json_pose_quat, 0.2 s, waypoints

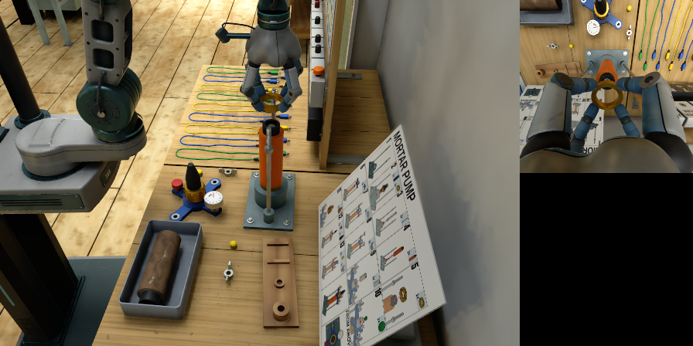R 570 -17 309, 0 0 -100, 78 63 -1, 50, tips 0 -34 157, 36 0 157, 0 35 157, -33 0 156. Base. Camera 542 -793 794, 0 74 -67, 100 -1 -1
{"arm": {"position": [0.570, -0.017, 0.309], "rotation": [0.000, -0.430, -0.903, 0.003], "gripper": 0.050, "thumb": [0.000, -0.034, 0.157], "index": [0.036, 0.000, 0.157], "middle": [0.000, 0.035, 0.157], "ring": [-0.033, 0.000, 0.156]}, "base": [0.000, 0.000, 0.000]}

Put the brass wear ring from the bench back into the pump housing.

{"arm": {"position": [0.569, -0.017, 0.294], "gripper": 0.036, "thumb": [0.000, -0.024, 0.153], "index": [0.019, 0.000, 0.151], "middle": [0.000, 0.020, 0.151], "ring": [-0.018, 0.000, 0.151]}}
